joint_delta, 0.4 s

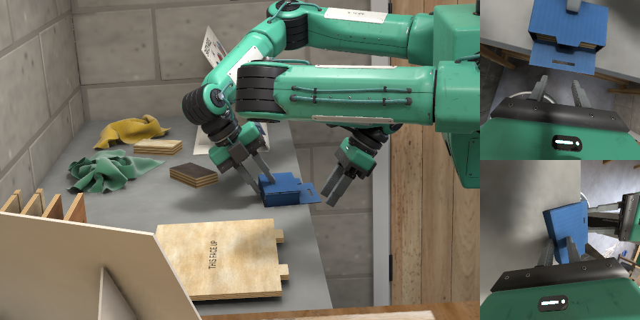R joints 98 18 -110 88 -56 92 -38, 504 -57 34, -52 -11 -85, -83 -18 53, 26. L joints 92 -9 -109 120 61 -101 144, 368 -87 -8, 56 13 -82, 21 -98 -1, 50. Torso joints 514. Base. Camera 322 1517 582, 14 -94 -30, -99 -12 -6

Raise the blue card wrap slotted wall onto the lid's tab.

R496500497501496495500498 L504513502495498510484500 B500500500
